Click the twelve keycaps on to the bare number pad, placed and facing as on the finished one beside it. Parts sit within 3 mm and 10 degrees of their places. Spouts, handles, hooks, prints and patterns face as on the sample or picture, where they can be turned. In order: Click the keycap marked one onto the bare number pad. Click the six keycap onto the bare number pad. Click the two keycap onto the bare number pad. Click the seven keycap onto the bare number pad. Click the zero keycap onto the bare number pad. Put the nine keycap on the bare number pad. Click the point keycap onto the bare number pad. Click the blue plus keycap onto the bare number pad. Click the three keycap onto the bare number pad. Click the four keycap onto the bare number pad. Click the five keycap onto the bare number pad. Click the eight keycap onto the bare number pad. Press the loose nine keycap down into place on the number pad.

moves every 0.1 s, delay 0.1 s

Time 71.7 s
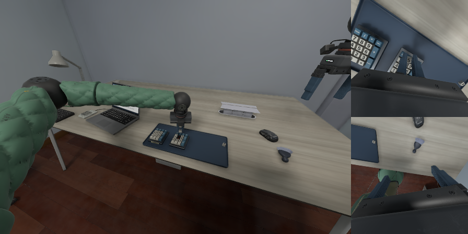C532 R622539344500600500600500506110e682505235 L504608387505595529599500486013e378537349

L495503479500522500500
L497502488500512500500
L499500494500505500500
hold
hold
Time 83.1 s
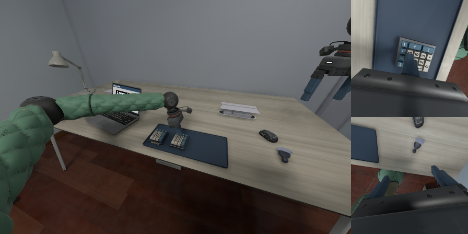C532 R622540344500600500600500506110e682505235 L505613383527596489465499406000e371553346

L499507499
L499509499
L500512499
L500516499
hold
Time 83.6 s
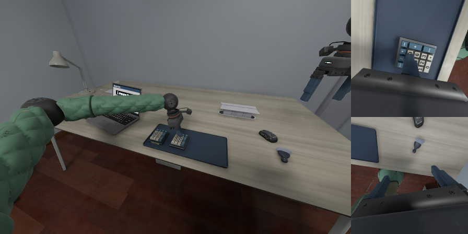C531 R623540345500600500600500506110e682505236 L505614384528596490465500406000e371554347

L499516499
hold
hold
L500508499
L500499499e504498502
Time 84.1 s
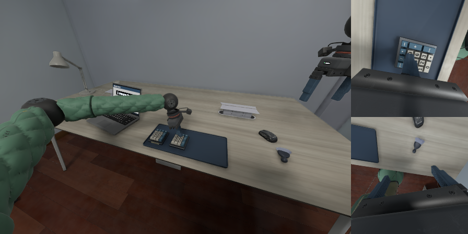C531 R623540345500600500600500506110e682505236 L505614384528596490465500406000e371555348

L499492499e502495501
L499485499501500500540e503492501
L496473499501500500540
L494465500501500500540
L490461502500500500540
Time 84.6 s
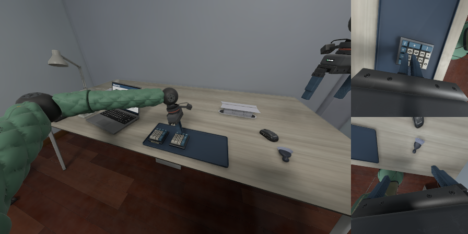C532 R622539344500600500600500506110e682504234 L504605383527596490465500406019e371549346

L488465503500500500540e497485497
L488472504500500500540e497487497
L491480503500500500540
L495490501500500500522
hold
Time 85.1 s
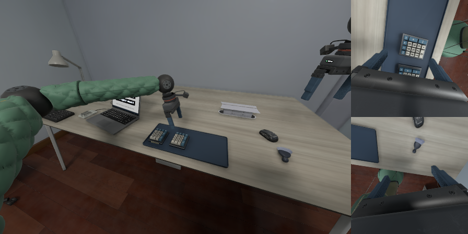C532 R623539344500600500600500506110e682505235 L500591385527596490465500406110e368542343

hold
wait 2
L504509497500500500460
L510520494500500500460
L517533492500501500460
L520538492500501499460e517519511
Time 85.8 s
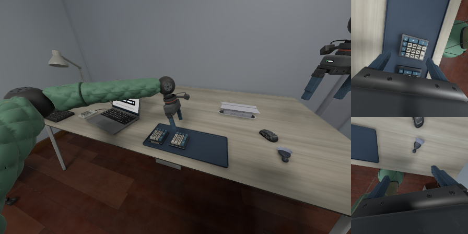C532 R623539344500600500600500506110e682505235 L502596384527596490465499406082e369544345

L517534492500500499460
L513525494500500500460
L506512496500500500470
L501503498
L499502499
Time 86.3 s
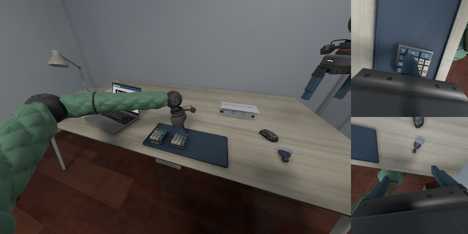C532 R622539344500600500600500506110e682504234 L510611381527596489464499407000e375551348

L499505499
L500504499
L499501499500501500500
L499500499500506500500
L499501499500511500500
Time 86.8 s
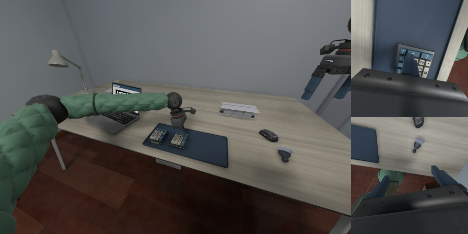C532 R622539344500600500600500506110e682505235 L510612381527596489464499407000e375552348

L499505499500509500500
L500510499
L500514499e503509502
L500519499e503510502
L499519499500500500500e504511502
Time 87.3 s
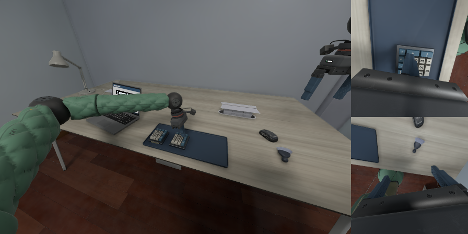C531 R622539345500600500600500506110e682505236 L510613382526596486454500411000e376554350

Le502511501
hold
L500519499
L500518499
L500509499
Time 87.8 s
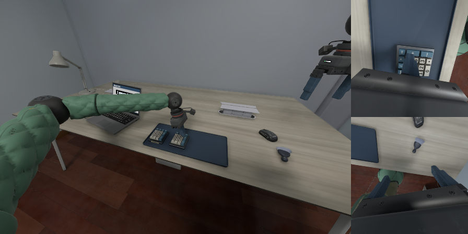C531 R623539346500600500600500506110e682504237 L510613382526596487454500411000e376553350

L500499499
L499492499
L499485499501500500540
L496473499501500500540e499486499
L494465500501500499540e498482498
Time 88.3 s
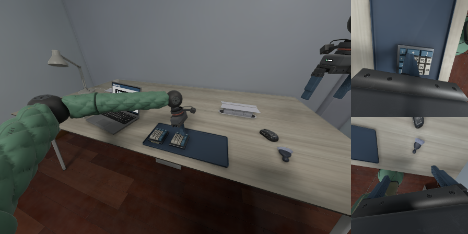C532 R622539345500600500600500506110e682504234 L509610381525596486454499411000e376552348

L491462503500500499540
L489466505500500500540
L489473505500500500540
L491482503500500500532
L495490501
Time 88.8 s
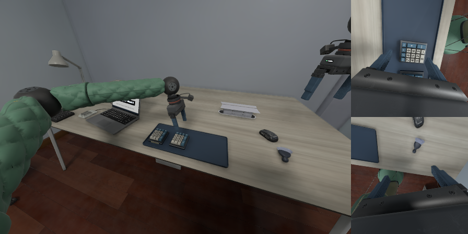C532 R622539344500600500600500506110e682505235 L505593384526596487454500411107e372543346

hold
hold
L499499499
hold
hold
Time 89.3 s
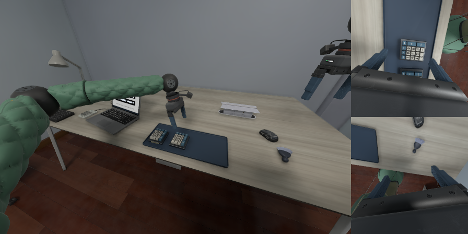C532 R623539344500600500600500506110e682505235 L504591384526596487454500411110e372543346

hold
hold
hold
hold
hold
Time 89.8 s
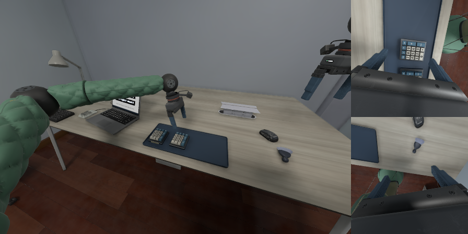C532 R622539344500600500600500506110e682505235 L504591384526596487454500411110e372543346

done
